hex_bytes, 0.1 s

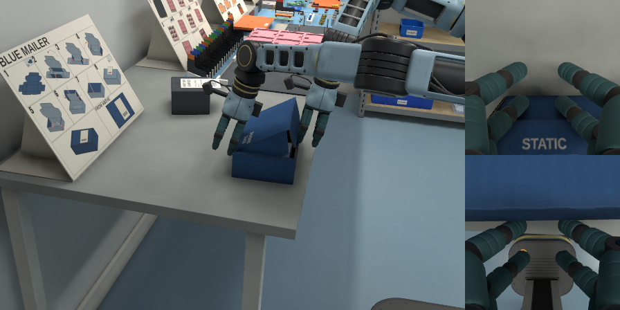R 201 516 1083, -17 98 4, 18 0 98, 27, tips 18 -22 131, 19 22 131, -19 21 131, -19 -21 131. L 6 531 1059, -27 96 6, 19 -1 98, 27, tips 19 21 131, 19 -22 131, -19 -22 132, -19 21 132. Base. Camera 592, 2 47 88, 100 -4 0

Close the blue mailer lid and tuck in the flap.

80C8057F8800800800C82800800800800800800800800800800800800800800800800800800C31800800800800800800800800800800800800800800800
